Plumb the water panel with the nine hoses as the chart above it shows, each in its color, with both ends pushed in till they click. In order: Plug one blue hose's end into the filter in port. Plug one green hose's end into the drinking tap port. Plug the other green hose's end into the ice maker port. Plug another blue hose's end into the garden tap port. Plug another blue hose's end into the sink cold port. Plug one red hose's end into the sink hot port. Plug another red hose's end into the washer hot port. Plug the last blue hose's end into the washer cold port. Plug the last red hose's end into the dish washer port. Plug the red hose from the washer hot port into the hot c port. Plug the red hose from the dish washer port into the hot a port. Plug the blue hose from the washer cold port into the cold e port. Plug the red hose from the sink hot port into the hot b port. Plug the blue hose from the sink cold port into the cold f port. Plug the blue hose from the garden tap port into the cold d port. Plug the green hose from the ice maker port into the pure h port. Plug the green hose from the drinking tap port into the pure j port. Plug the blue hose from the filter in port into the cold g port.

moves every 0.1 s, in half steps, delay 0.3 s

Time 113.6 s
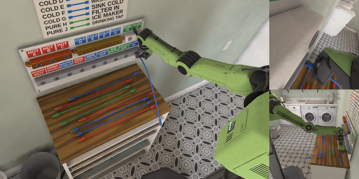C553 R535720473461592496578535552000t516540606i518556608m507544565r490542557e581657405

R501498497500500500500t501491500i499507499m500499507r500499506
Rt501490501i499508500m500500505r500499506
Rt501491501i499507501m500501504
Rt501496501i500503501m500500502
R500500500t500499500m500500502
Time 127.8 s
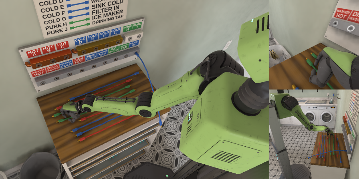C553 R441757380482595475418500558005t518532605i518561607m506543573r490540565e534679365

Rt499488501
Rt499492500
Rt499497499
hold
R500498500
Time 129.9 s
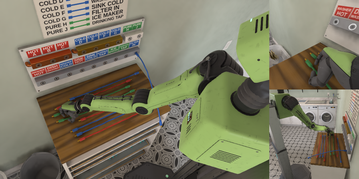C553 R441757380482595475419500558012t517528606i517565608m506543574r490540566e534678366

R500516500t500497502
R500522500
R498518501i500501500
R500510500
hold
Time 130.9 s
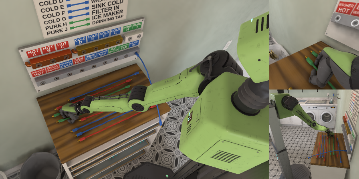C553 R440761380482595475419500558009t518530606i518564607m506543575r490540566e529674367

Rt499502501
Ri500496501
Rt500503500i501495500
Rt500504500i501495500
Ri501494499
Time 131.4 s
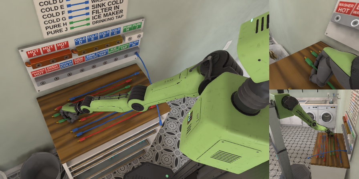C553 R440761381482595475419500558001t518534606i518557608m506543575r490540566e529674367

Rt500499500i500494499
Rt501507496i501492495m500500499r500500499
Rt502517490i503484488m500500497r500500497
Rt504526483i506478481
Rm500500497r500500497
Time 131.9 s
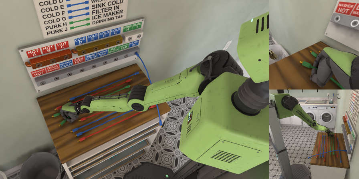C553 R440761381481595475419500558000t517535607i519553609m506543574r490540566e529674367

R501500497i505478482m500500497r500500497
R501494497m500500497r500500497
R499484498t504524483m500500497r500500497
R500472500t504522485i505480484m500500497r500500497
R500462500t503518489i504483488m500500497
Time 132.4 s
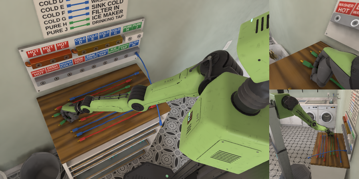C553 R440761381482595475419500558000t517537606i519553608m506544570r490540562e530675367

R502458499t502514492i503486491m500500497r500501497
R502462499t502512494i503488493m500500497
R500478500m500500497r500501498
Rt502513493i503487492m500501498r500501499
R499500498r500502499
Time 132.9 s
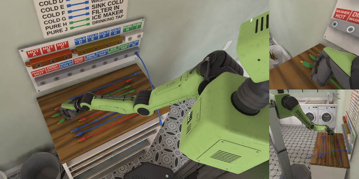C553 R441752381482595475419500558000t517537606i519553608m507544565r490541557e537681365

hold
hold
R503464501491512503500
R506424504481524507500
R513398508477530508500
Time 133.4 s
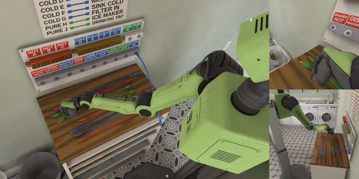C553 R441751381482595475419500558000t517536607i519553609m507545563r490543555e538681365

R521390512477532508500t502516491i503485490
R529384515479532507500t503518489i504483488
R534384518481530507500t503521487i504481485
R542386521483530506500t504523485i505479483
R546388526487528505500t504525483i505477481
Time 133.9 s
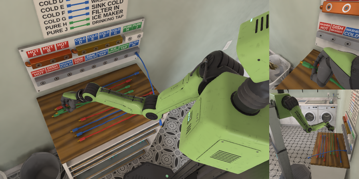C553 R444728382469588465434506575000t517537607i519553609m507545563r490543555e548687365

R547390536490526502500t505525482i506476480
R545394543494526502500
R542398551499524503500
R539402554503522501500
R532412552507520502500
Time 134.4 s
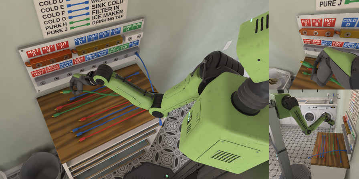C553 R455697390455582465456514589000t517537606i519553608m507545563r490543555e553687372

R526426548507516502500
R521440539507512502500
R516452533507510502500t504524483i505478481
R514460527504510501500t504520487i505481486m500501499r500500499
R513464525504508501500t503516490i504484489m500501498r500501499
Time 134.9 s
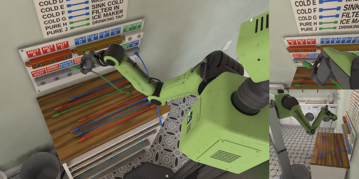C553 R464674404447582477472509596000t517537606i519553608m507545563r490543555e551682385

R513466525504508501500t502513493i503487492m500501499
R513466523504508501500i503487491
R513466523504508501500m500500501r500499501
R513466523504508501500
R515464524505508502500
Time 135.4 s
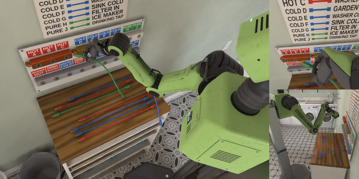C553 R468664411445582485480505598000t517537607i519553609m507546561r490544555e550678393

R516462526505508502500
R522454532507512502500
R526446537507514502500
R518462526504510501500
R506484511
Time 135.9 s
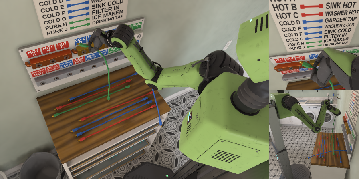C553 R471655418443582493488500599000t517537607i519553609m507546562r490543556e548673400

hold
hold
B499500500
B491500500
R502500499 B476500501
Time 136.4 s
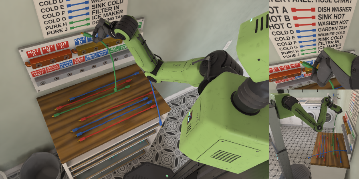C553 R474648422442581498494497600000t517537607i519553609m507546562r490543556e547670403

B461499508
B451499514
B447498512
B450498511
Rt503516491i504484489 B459498510
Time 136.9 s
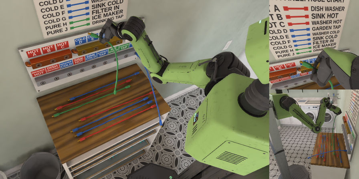C553 R487649422442582499495498600000t517537607i519553609m507546562r490543556e563670400

Ri504485489 B474498508
Rt502514492i503487491
hold
hold
hold
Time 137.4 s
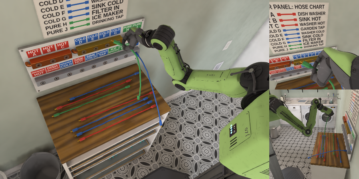C553 R507648413441581498493497600000t517537607i519553609m507546562r490543556e578670395

hold
hold
hold
hold
hold
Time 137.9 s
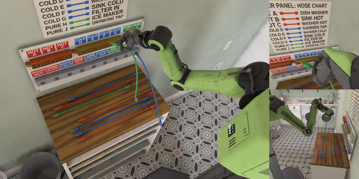C553 R505648413442581498493497600000t517537607i519553609m507546562r490543556e578670395

hold
R493500469494496506500 B500500500
R483502436485492512500
R475502407478488516500
R473500391473486520500
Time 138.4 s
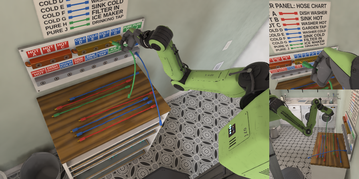C553 R505648413442581498493498600000t517537607i519553609m507546562r490543556e578671393

R478496385470486522500
R484492385466488523500
R491490382461490522500
R497492384456492520500
R504506394450500516500t503516490i504484489
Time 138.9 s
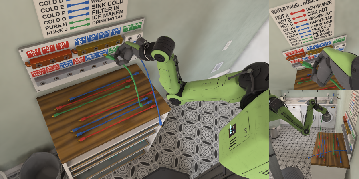C553 R498648386430566474481518597000t517537607i519553609m507546562r490543556e570678372

R509524414447508506500t503519488i504482486
R514560463459518491500t504521486i505480484
R519592512471524479500i505481485
R527604546484528472500t503516490i504485489r500501499
R534598558492528471500t503514492i503487491
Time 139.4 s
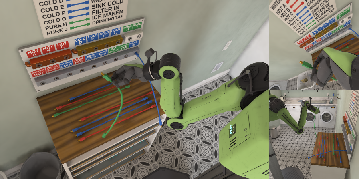C553 R498649359422540453478554582000t517537607i519553609m507546562r490543556e573684349

R544588563497528474500t503516490i504485489
R553578564500530477500t502515491i503486490
R565568568503532480500t503518489i504484488r500499501
R575556573505534483500t503515491i503486490
R584542574508534487500t503514492
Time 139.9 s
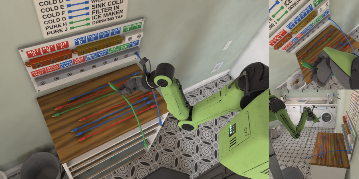C553 R508675373422554468513564576000t517537607i519553609m507546562r490544555e590690360

R590532572511534490500i503487491
R593518571514534493500t503515491i503486490
R593510571517532494500
R580508575518530491500
R560512585519528487500t503517490i504483488
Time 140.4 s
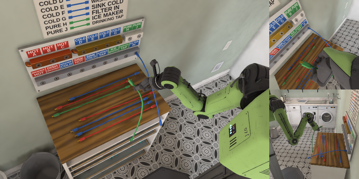C553 R529688392424564496543556571000t517537607i519553609m507546562r490543556e615688378

R516530592514522480500t503520488i504481486
R478548597508516474500i504482486
R458556596500512470500
R455556595495510468500t504522485i505479483
R459554587490508467500t504524483i505478481
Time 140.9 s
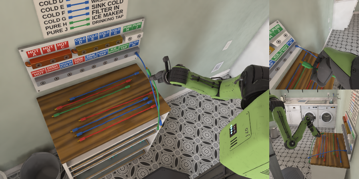C553 R544694415434571523565539565000t517537607i519553609m507546562r490543556e623679393

R461552580485506471500t505526481i506476479
R464548570484504474500
R465544563481502477500
R465540555480500480500
R467536550479498484500
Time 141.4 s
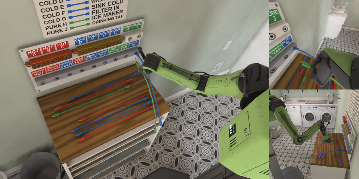C553 R534709439458588521579524557000t517537607i519553609m507546562r490543556e601677396

R470528547483498489500
R474520546488498496500
R480512539494498500500
R486506531499498503500
R493502517
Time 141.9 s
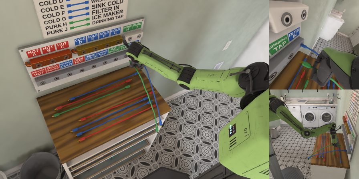C553 R526719453472596505582521553000t517538607i519553609m507546562r490543556e581668399

R498498505501500502500t505524482i506477480
Rt504520486i505480484r500501499
Rt503516490i504484488m500500499
Rt503513493i503486491
Rt503513492
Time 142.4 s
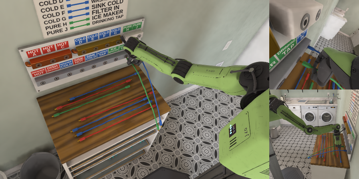C553 R524721459470595503581524553000t517538607i519553609m507546562r490543556e577664400

Rm500500501
Rr500499501
hold
R502496499
R505492496501500497500
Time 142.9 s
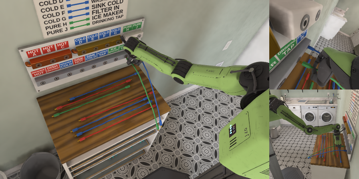C553 R524721459470595503581524553000t517537607i519553609m507546562r490544555e577665400

R506492498
R503496501
R498498505500500500500
R496498506
R496500506
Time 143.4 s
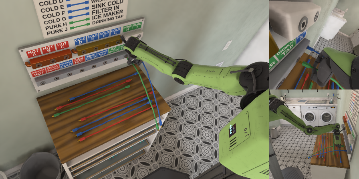C553 R525720459471596503582523553000t517537607i519553609m507546562r490543556e578665400

R496500506500500500500
R495498508499500503500
R493498511
R493498511
R493498511499500503500
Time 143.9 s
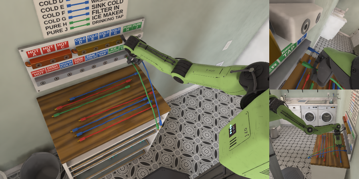C553 R524720460470595503581524553000t517537607i519553609m507546562r490543556e576663401

Rt503517490i504484488
R496498506t503519488i504482486
Rt504521486i505480484
Rt504523484i505478482
Rt505526481i506476479
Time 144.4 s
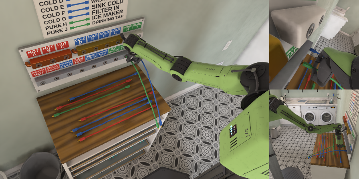C553 R523719462469595502581525553000t516537607i519553609m507546562r490543556e575661402

R498502505
R496504506
R491506512499500503500
R485504518497500503500
R484502525498500505500
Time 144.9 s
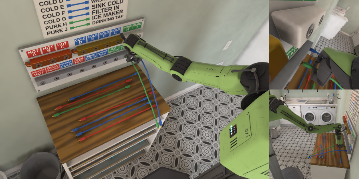C553 R522719462469595502581525553000t517538607i519553609m507546562r490543556e575661402

R482500528498500505500
R483500530498500507500
R488502526t505524483i506477481
R486498526t504521485i505479483m500499501
R486494526t504519488i505481486m500499502r500500501
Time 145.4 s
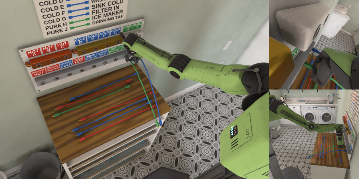C553 R521720464467594500581529552000t516538607i519553609m507546562r490543556e569656403

R486492526t503516490i504484488m500499502r500499502
Rt503513492i503486490m500500502r500499502
Rt502510494i502489492m500500503r500499502
R486494526t502507496i502492495m500499503r500499503
Rt501505497i501493496m500499504r500499503
